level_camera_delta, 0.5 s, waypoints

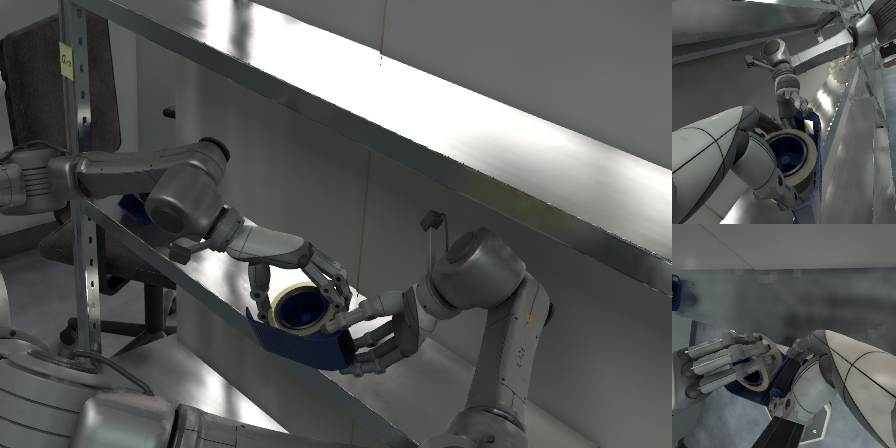R 53 738 1093, -94 33 -5, 27 83 48, 63, tips 14 22 134, 23 103 134, 5 99 135, -13 96 131. L 7 747 1151, 39 91 -11, -91 40 8, 92, tips 10 1 135, 27 -107 135, 9 -107 135, -11 -101 131. Camera 849, 3 46 89, 100 -7 0

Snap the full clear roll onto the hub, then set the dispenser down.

R497491499504498502485t505547480i500454493m501471495r501491500 L496494496502498503486t503442493i496535501m497519500r500508500
